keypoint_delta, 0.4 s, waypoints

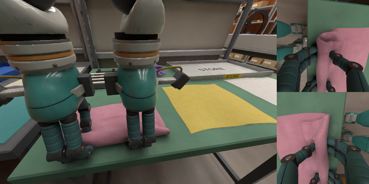R -3 183 138, 0 100 0, 19 0 -98, 24, tips 0 -24 146, 12 17 147, -12 17 147. L -108 183 119, 0 100 -1, -20 1 98, 24, tips 0 22 147, 12 -19 147, -12 -19 147. Base. Head -9 31. Camera 201, 0 52 85, 100 0 0

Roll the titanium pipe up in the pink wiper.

R500498505503501479497500508t500511497i500492497m500490496 L500497503503500481497500510t500486495i500510497m500510497 B500500500
